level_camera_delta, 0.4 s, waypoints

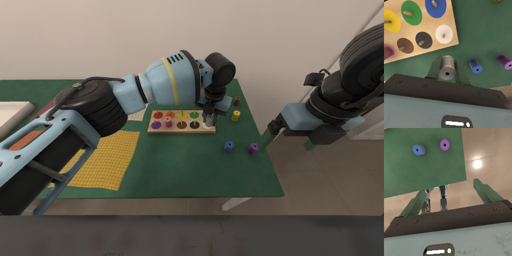R 236 280 164, 0 100 0, 100 0 0, 110. L 72 386 338, 0 100 -1, 88 0 -47, 30. Base. Head 0 52. Camera 480, 0 79 62, 100 0 0

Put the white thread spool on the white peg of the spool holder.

R500500500500500500500 L503501548501497500497 B500500500
